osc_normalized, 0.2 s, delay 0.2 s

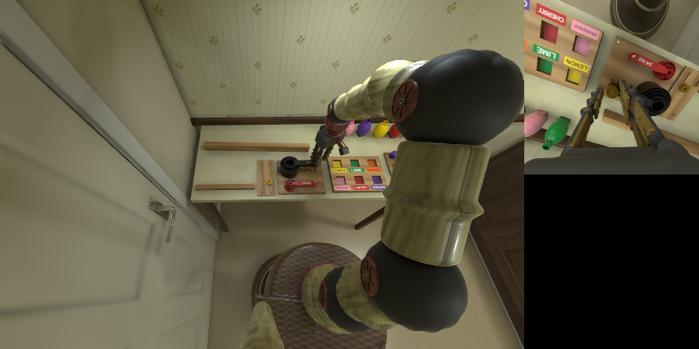R 529 1 110, -1 0 -100, -51 86 0, 34. Camera 41 197 867, 46 4 -89, 10 -100 0

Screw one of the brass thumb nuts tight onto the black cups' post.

[0.002, 0.003, -0.002, 0.014, 0.005, 0.652, 0.48]
